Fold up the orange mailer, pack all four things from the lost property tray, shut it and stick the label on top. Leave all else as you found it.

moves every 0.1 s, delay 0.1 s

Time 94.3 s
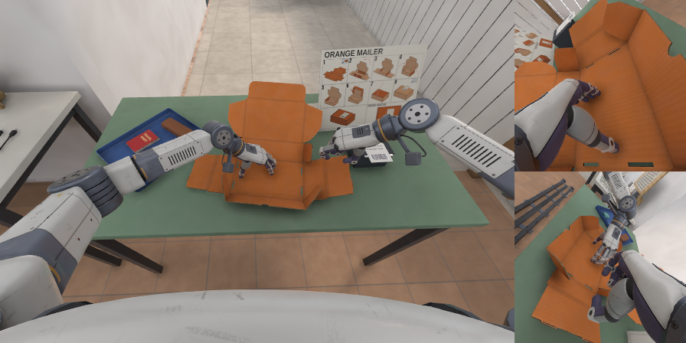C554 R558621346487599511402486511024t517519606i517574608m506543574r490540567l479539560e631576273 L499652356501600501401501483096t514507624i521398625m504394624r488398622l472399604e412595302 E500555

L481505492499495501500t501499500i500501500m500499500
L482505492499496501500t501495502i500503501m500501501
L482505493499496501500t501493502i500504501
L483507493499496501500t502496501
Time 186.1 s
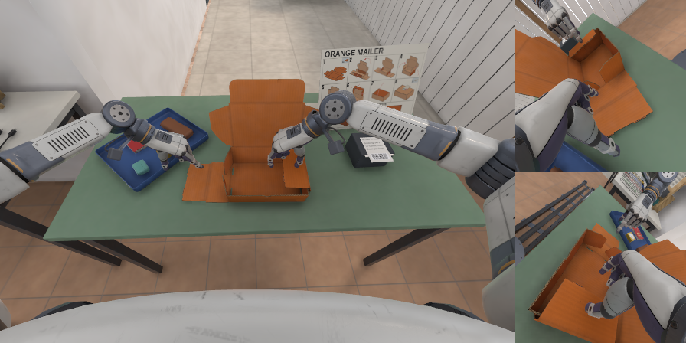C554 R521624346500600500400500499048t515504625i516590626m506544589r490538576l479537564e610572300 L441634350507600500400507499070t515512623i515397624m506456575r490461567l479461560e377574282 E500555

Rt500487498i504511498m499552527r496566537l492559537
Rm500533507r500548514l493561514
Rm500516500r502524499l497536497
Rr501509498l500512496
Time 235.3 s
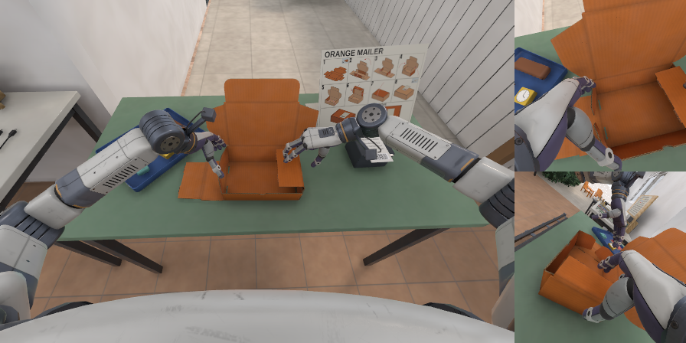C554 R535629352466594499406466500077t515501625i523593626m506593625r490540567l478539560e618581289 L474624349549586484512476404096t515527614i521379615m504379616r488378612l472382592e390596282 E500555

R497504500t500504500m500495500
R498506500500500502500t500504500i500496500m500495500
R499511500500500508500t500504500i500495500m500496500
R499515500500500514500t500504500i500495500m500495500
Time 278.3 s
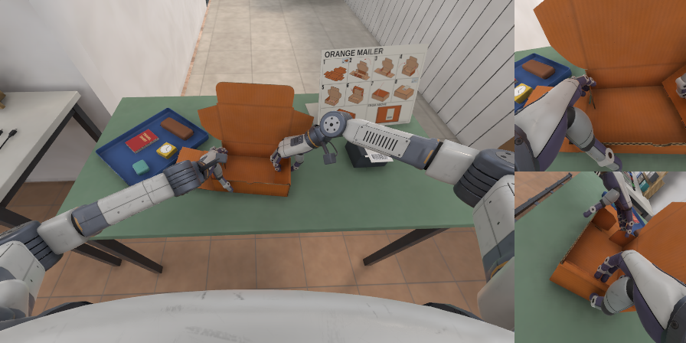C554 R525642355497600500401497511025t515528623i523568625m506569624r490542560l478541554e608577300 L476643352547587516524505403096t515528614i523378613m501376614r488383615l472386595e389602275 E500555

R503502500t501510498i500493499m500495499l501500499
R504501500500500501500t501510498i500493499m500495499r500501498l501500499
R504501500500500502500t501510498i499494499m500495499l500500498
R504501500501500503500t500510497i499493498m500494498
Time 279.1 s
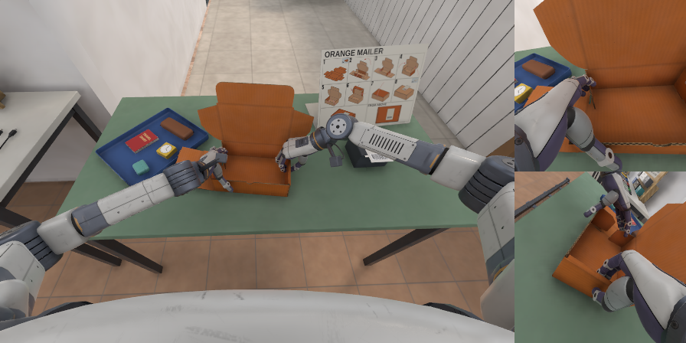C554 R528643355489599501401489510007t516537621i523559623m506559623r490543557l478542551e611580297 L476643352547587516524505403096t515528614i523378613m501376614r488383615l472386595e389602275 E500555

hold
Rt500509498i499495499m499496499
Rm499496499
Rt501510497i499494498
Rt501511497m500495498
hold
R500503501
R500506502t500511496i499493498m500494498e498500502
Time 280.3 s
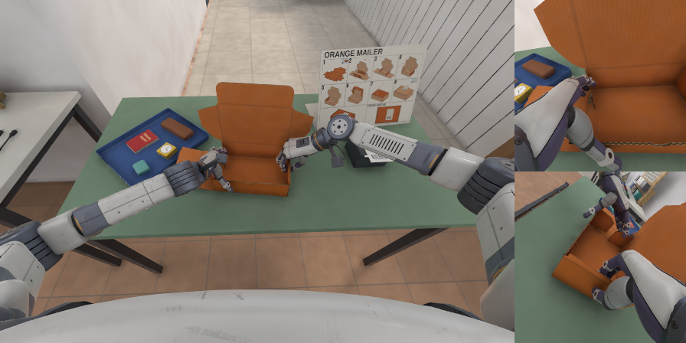C554 R528644356487599501401487509004t516538623i523557624m506557623r490543556l478542551e610580298 L476643352547587516523505403096t515528614i523378613m501375614r488383615l472386595e389602275 E500555

R502516501
R502518501t501514495i499495498m500496498
R502518501
hold
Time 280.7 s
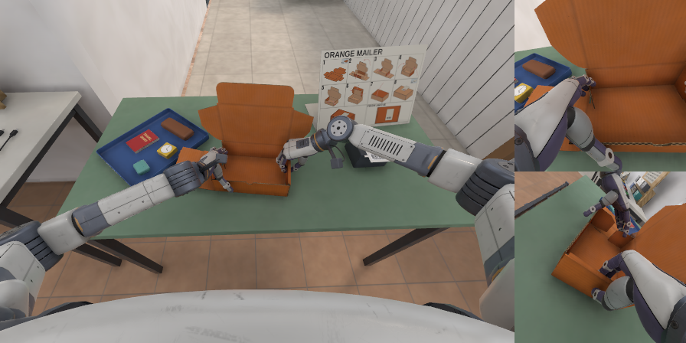C554 R528644357487599503401487509005t516537623i523557624m507557623r490543556l478542551e610581298 L476643353547587516523505403096t515528614i523378613m501375614r488383615l472386595e390603276 E500555

hold
R502521500 Li498500500
R503523500
R503524500
R503523500
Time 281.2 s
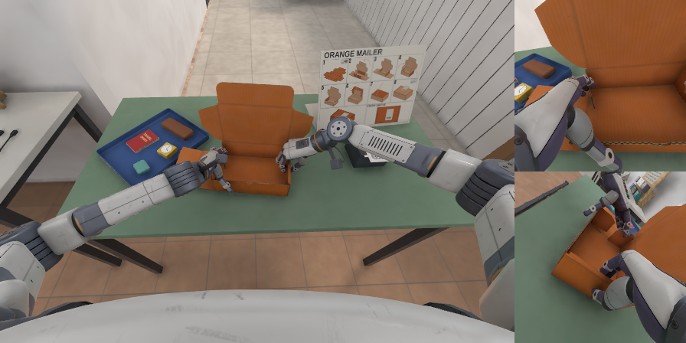C554 R528645357487599504401487509005t516537623i522556624m507557623r490544555l478542551e610581298 L476643353547587516524505403096t515528614i523377613m501375614r488383615l472386595e390603276 E500555

R503520500
R502517500
R502514500
R502512500
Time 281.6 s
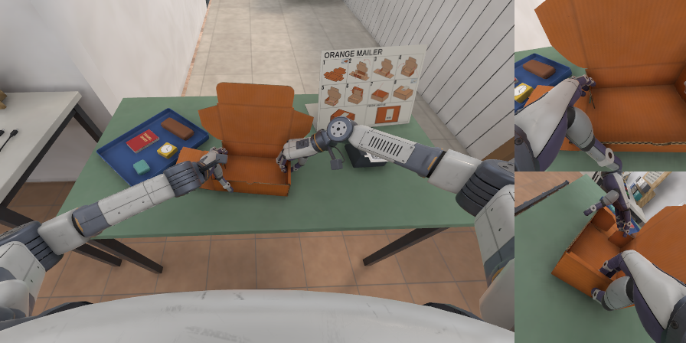C554 R528645357488599504401487509005t516537623i522556624m507557623r490544555l478542551e611581298 L476643353547587516523505403096t515528614i523377613m501376614r488383615l472386595e390603276 E500555

R502511500
hold
hold
L499500503500500508500
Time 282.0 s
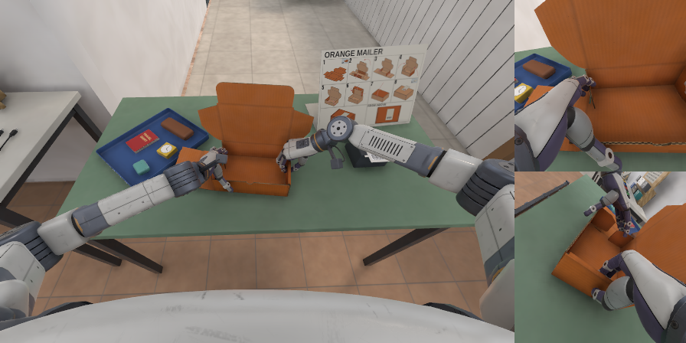C554 R528644356488599503401488509005t516537623i522557624m507557623r490543556l478542551e611581298 L476643352547587516524505403096t515528614i523378613m501376614r488383615l472386595e390603275 E500555

L498496503501500515500
L498491502501500518500
L497487501501500517500e507493518
L496481499501501514500
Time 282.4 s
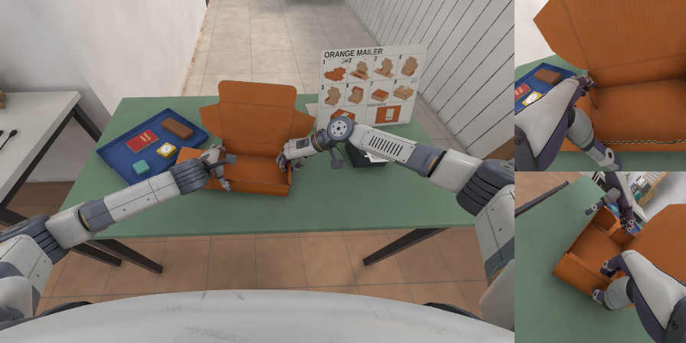C554 R528644356488599503401487509005t516537623i522557624m507557623r490543555l478542551e610581297 L474640352529594518522511403096t515528614i521378613m503377615r487383615l472386595e392602280 E500555

L495476499501501511500t500502499i500499499m501499499r500493495l500495495
L493471499500500507500
L492468500i500499500l499496496
L494478500r500499499l499496496
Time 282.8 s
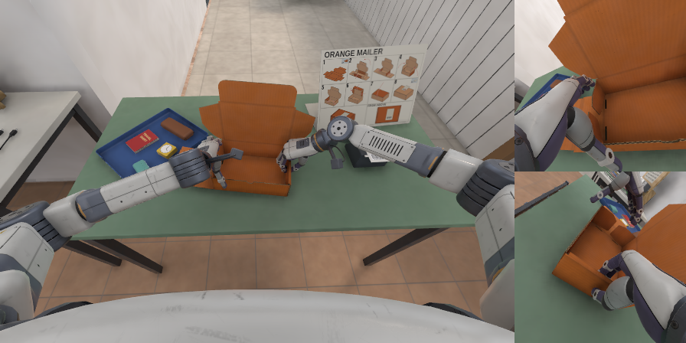C554 R528644356488599503401487509005t516537623i522557624m507557623r490543555l478542551e610581297 L471629351518597519521515403096t515530613i521377613m504376614r487376610l472384593e392597284 E500555

L497491501
hold
hold
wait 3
L500502503
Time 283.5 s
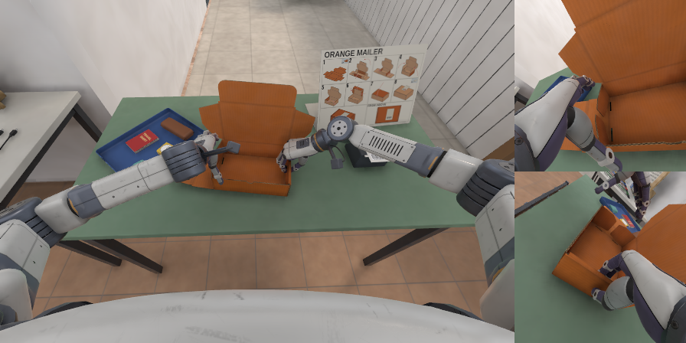C554 R528644356488599503401487509005t516537623i522557624m507557623r490543555l478542551e611581297 L471626351518597518521514403096t515530613i521377613m504376614r487376610l471381591e391596285 E500555

hold
L500502503
hold
hold
Rt502522491i499491497m499492497 L494500504499508501500t500498501i500503501r500502502l500501501
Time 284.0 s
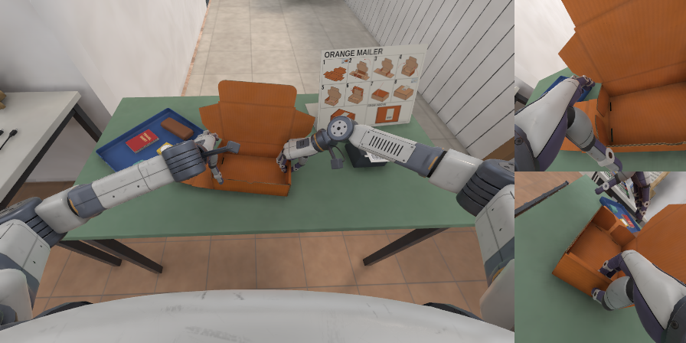C554 R528644356488599503401487509005t516537623i522557624m507557623r490543555l478542551e611581297 L471626351518597518521514403096t515530613i521377613m504376614r487376610l471381591e391596285 E500555

Rt503523490i499490496m499491496 L488498505499516501500t500493504i500505503m500502501r500504503l500503502
Rt502520492i499492497m499493497 L483497507499520501500t500496502i500502501m500501500e472473488
Rt501514495i499494498m500495498 L483496506499521501500t500492504i500504502m500502501r500504503l500502502
R501512500498501500500t500505499i500498500m500498500 L483497506498521501500t500501500i500503503m500503504
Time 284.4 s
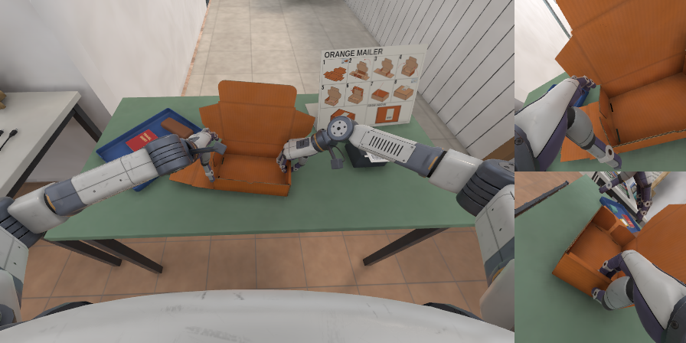C554 R528645356488599503401487509004t516537623i523557624m506557623r490543555l478542551e611581297 L466626352520597513497513401096t515524616i521381615m504378614r487380614l472386595e383588281 E500555

R501511500t500499500i500501500m500501500 L483497506498522501500t500500501r500504503l500501501
R501507500497501499500t500499500i500502500m500502500 L483497506498521501500t500500501i500503503m500504504
R501502500t500501500i500500499m500500499 L484496507499521501500t500497502i500505503m500506504r500504502l500503503
R501498500497500498500t500499500i500502500m500502500 L484496506499521501500t500496502m500506503
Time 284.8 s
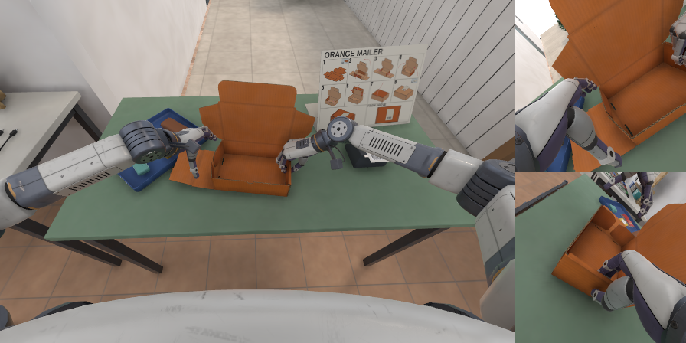C554 R528644356488599502401488510008t515535623i523558624m506558623r490543555l478542551e611581297 L459624353521598504469511406096t515523618i521385619m504383620r487385617l472388597e376579277 E500555

R500494500t500497499i500504500m500504500 L484496506499521501500t500496501i500504501m500502500r500504502l500503502
R500492500499500498500r500501500 L483495505499521501500t500488504i500508503m500503500
R499493500t500495500i500505500m500505500r500499502l500499501 L483495504499521501500t500498501i500503502m500505503r500503503l500503502
R500495500t500495501i500505501m500505501r500500504l500500503 L483496504499521501500t500500501m500503503r500502502
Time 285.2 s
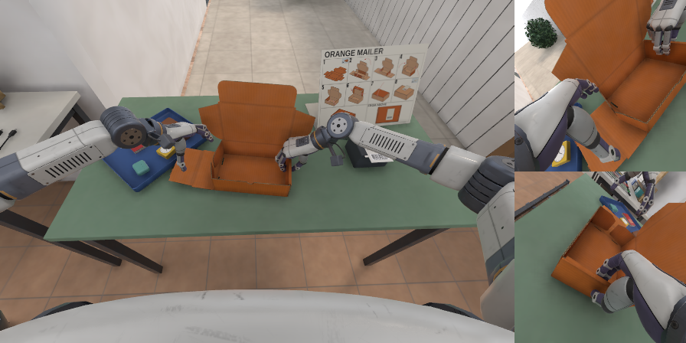C554 R528642355490600501401490510016t515532623i523563624m506563623r490543556l478542551e611579297 L453622355519598497444509418096t515514621i521392622m504388621r488389619l472391599e373574276 E500555

R500496500500500499500t500495502m500504502r500498506l501499503 L485497504499521501500t500501501i500501502m500503503r500504502l500504503
R500497500i501503501r500499503l501498506 L485497504499521501500t500497502m500503502
Rt500498501m500501501r500500502 L486499503500521501500t500494502i500504502m500503501r500503501l500503502
Rt500499500m500501500r500500502l500500503 L485502503502521501500t501483504i500509503m500506501
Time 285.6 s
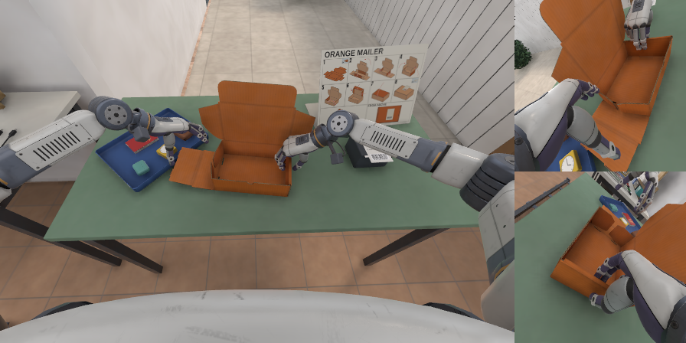C554 R528641355491600501401491510026t515527625i524567625m507567625r490542562l478539557e611578298 L447621356517598491423507436096t515513622i521394624m504392625r488392621l472395602e374573278 E500555

Rl500500502 L486506502504521501500t500497501i500501500m500501500r500503501l500502501
Rr500500502 L486508502505521501500t500494502i500503501m500503501r500502500
Rr500500502 L486508502505521501500t500490503i500505502m500506501
L486507503505521501500t500491502i500506502m500505501r500501500
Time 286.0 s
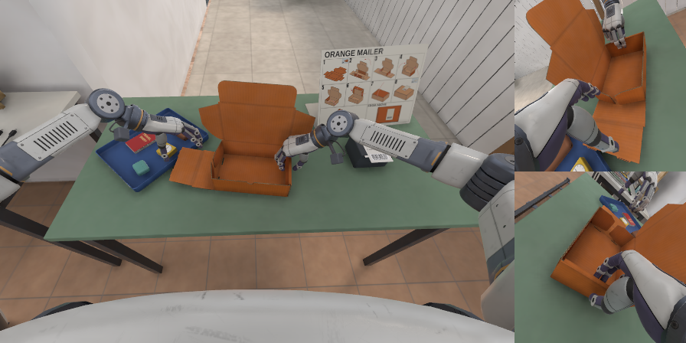C554 R528641355491600501401491510027t515526624i524567625m507568625r490542564l478539559e611578298 L441623357513599493409509460089t515503626i521399626m504397626r488395621l472397603e377576280 E500555

Rr500499501 L486507503505520500500t500505499i500499500m500499500r500503500l500501501
Rr500499501 L486508502505521500500m500499500l500502501
L485508502505521501500t500506498i500499499m500501499r500503500l500501500
L486507503505521501500t500496501i500499500m500501500l500502501
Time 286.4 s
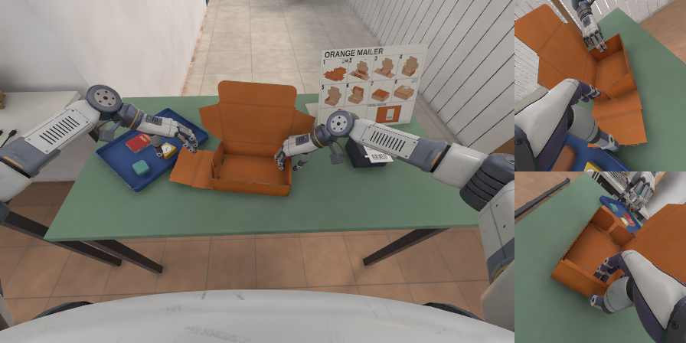C554 R528641355491600501401491510026t515526624i524567625m507568625r490541566l478539559e611578298 L435626358511599496401511488091t515506625i521401626m504398626r488398621l472399604e380578284 E500555

L487506502505519501500t500500499m500502500l500498499
L492505501503513500500t500494501i500498499l500501501e505498508
Lt500487502i500503501m500504500
Lt500501500i500497499m499500500
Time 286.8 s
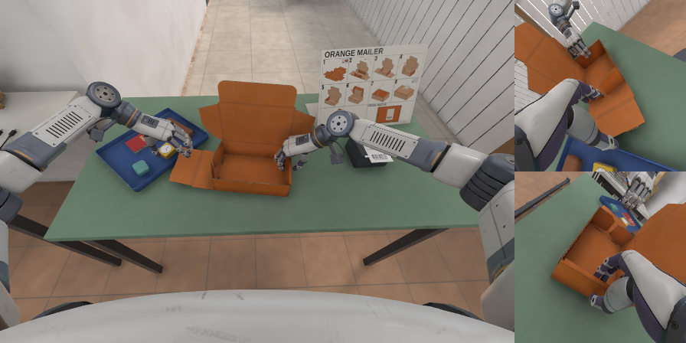C554 R528641355491600501401491510026t515526624i524567625m507568625r490540566l478539559e611578298 L432628358511599499401511506081t515499626i521404627m504401626r488399621l472399604e382577287 E500555

Lt500508498
Lt500510498i500497499m500498500
hold
hold
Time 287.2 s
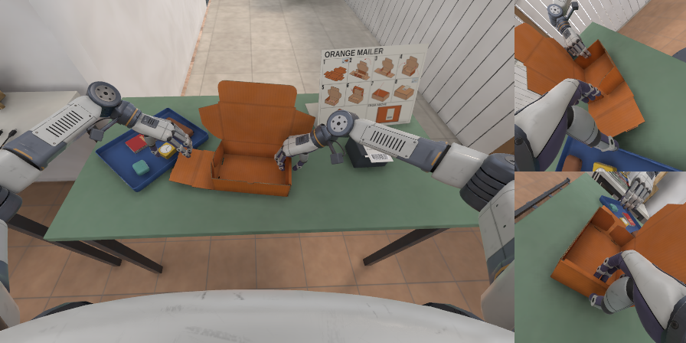C554 R528641355491600501401491510026t515526624i524567625m507568625r490540566l478539559e611578298 L432628358511599499401511506092t515506624i521400626m504400626r488399621l472400605e382577287 E500555

L500499499
hold
R500499500 L499499499
hold
hold
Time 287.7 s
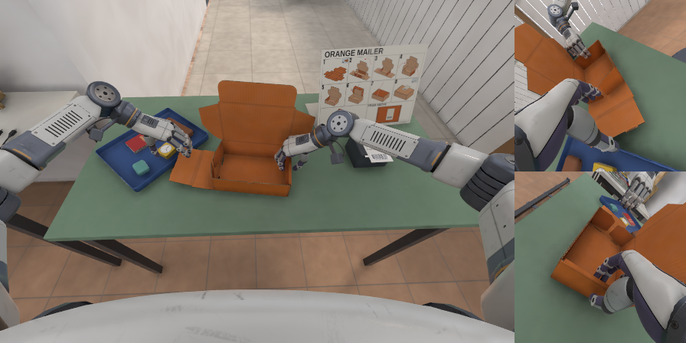C554 R528640355491600501401491510026t515526624i524567625m507568625r490540566l478539559e611578298 L432628358511599499401511506092t515506624i521400626m504400626r488399621l472400605e381577286 E500555

hold
R500492500t500497500i500504500m500503500e502492502
R499483500500500499500t500494500i500506500m500506500
R499477500t500494500
R498477500499500499500t500495500i500504500m500505500
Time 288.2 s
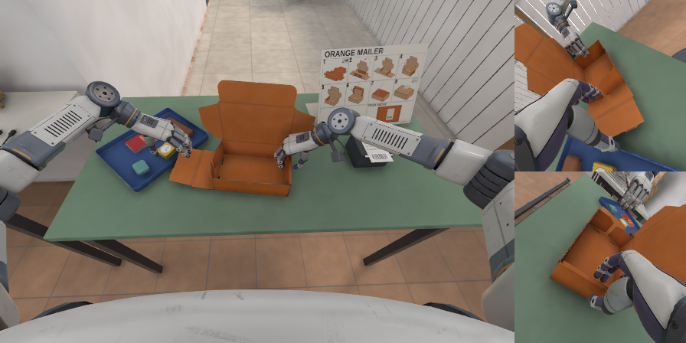C554 R528636355492600501401492510035t515522624i524572625m507572625r490540566l478539559e612574298 L432627358511599499401511506092t515506624i521400626m504400626r488399621l472400605e381577286 E500555

R494481500t500495500i500504500m500504500
R489485500t500495500i500505500m500505500
R484490499500499501500t500495500i500505500m500505500
R481492499501499502500t500495500i500505500m500504500
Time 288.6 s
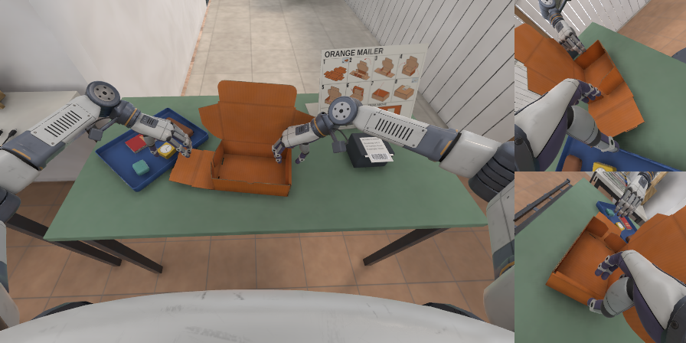C554 R525629355492600500401492510047t515516624i524577625m507578625r490540566l478539559e610572300 L432627358511599499401511506092t515506624i521400626m504400626r488399621l472400605e381577286 E500555

R480494499500500502500t500495500i500505500m500504500
R479494499500500502500t500495500i500505500m500504500
R479494500500500502500t500495500i500505500m500505500
R479494499501500502500t500495500i500505500m500505500
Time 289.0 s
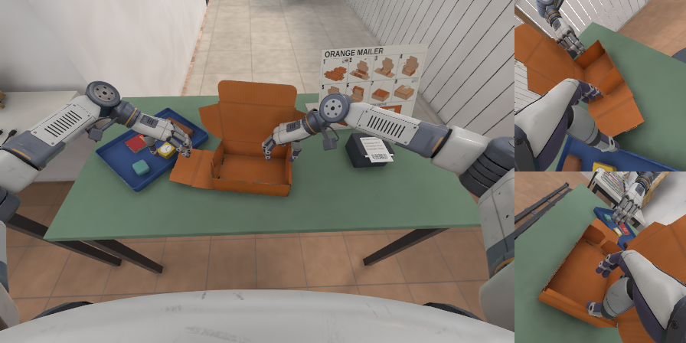C554 R517627355490599500401490510059t515510624i524584625m507583625r490540566l478539559e607573303 L432627358511599499401511506092t515506624i521400626m504400626r488399621l472400605e381577286 E500555

R479494499501500502500t500495500i500505500m500505500e491498507
R478494499500500503500t500495500i500505500m500505500e489499508
R471496501500500504500t500495500i500504500m500505500e484502510
R461498503500500504500t500495500i500505500m500505500e477504513
